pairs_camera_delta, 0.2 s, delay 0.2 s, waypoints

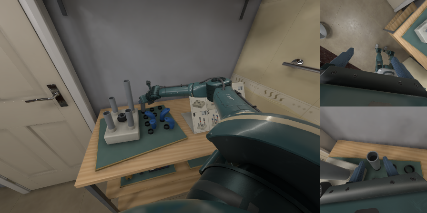R -117 -42 768, -47 17 87, 79 -36 49, 53. L -510 39 37, 0 81 58, 75 -38 53, 110. Base. Head -41 36. Camera 549, 0 -81 -58

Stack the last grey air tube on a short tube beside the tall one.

R: position x=-10 y=+4 z=+18 rotation rx=-0.3 ry=+0.2 rz=+0.1 | L: position x=+0 y=+1 z=+1 | base forward=+0 left=+0 turn_left=+0.0 | head pan=+0.3 tilt=-0.1
